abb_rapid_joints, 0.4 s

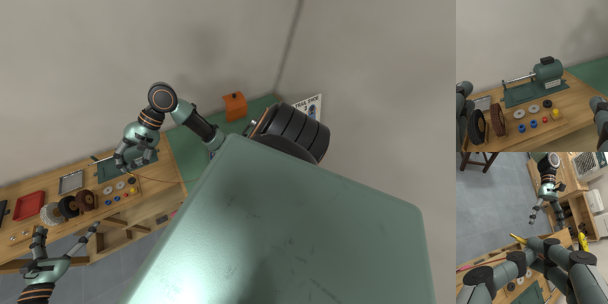R joints 15 18 128 69 -101 -5, 448 -105 1245, 23 75 -62, 60 39 70, 0, tips 0 -3 143, 12 3 145, -12 2 145. L joints 5 12 87 86 -53 -1, 589 136 1074, 62 -76 -19, -78 -59 -20, 126, tips 0 75 145, 12 -74 147, -12 -74 147. Torso joints 901. Base. Head -62 57. Camera 85 -58 1649, 25 -48 -84, -89 -46 0
T_ROB_R: MoveAbsJ [15.0,17.8,128.5,69.0,-101.5,-4.8], vmax, fine, tool0;
T_ROB_R: g_MoveTo 0.0;
T_ROB_R: Set_thumb [0.0,-2.5,143.3];
T_ROB_R: Set_index [11.5,2.5,145.4];
T_ROB_R: Set_middle [-11.5,1.5,145.2];
T_ROB_L: MoveAbsJ [4.9,11.7,86.8,86.4,-52.9,-1.3], vmax, fine, tool0;
T_ROB_L: g_MoveTo 126.1;
T_ROB_L: Set_thumb [0.0,75.1,145.4];
T_ROB_L: Set_index [11.5,-74.1,146.5];
T_ROB_L: Set_middle [-11.5,-74.1,146.5];
Set_torso [901.1];
Set_base [0.0,0.0,0.0];
Set_head [-62.4,57.2];

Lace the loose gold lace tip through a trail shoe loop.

T_ROB_R: MoveAbsJ [14.6,19.0,128.8,69.9,-100.6,-4.6], vmax, fine, tool0;
T_ROB_R: Set_thumb [0.0,12.9,134.3];
T_ROB_R: Set_index [11.5,-10.6,138.4];
T_ROB_R: Set_middle [-11.5,-11.3,138.3];
T_ROB_L: MoveAbsJ [4.5,11.5,87.5,85.9,-52.8,-0.9], vmax, fine, tool0;
Set_base [45.4,82.0,-10.3];
Set_head [-62.3,57.2];
